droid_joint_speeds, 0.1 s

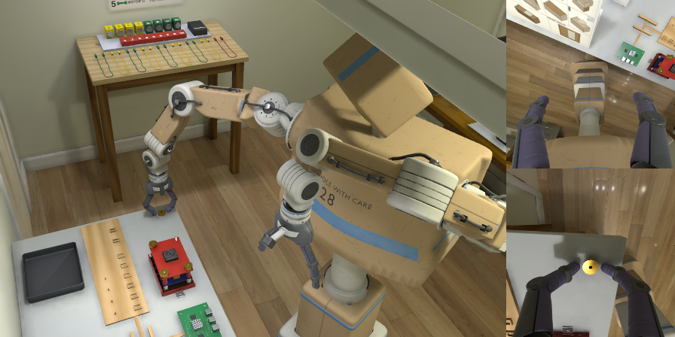R joints 47 81 -123 65 -14 18 -66, 110 -676 840, -1 0 -100, -91 40 1, 32, tips 0 -24 146, 0 24 146. L joints 129 -12 -95 91 -75 37 -74, 284 -21 1233, 0 0 -100, 0 -100 0, 126, tips 0 75 146, 0 -74 147. Torso joints 663. Base. Camera 925 390 2095, -60 -50 -62, -66 75 5

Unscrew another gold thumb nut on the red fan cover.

[0.32, 0.29, 0.28, 0.45, -0.59, -0.29, 0.61, 0.74, 0.000, 0.000, 0.000, 0.000, 0.000, 0.000, 0.00, 0.00, 0.00, 0.00, 0.00, 0.00, 0.00, 0.00, 0.000, 0.000, 0.000, 0.000, 0.000, 0.000, 0.000, 0.000, 0.000, 0.00]
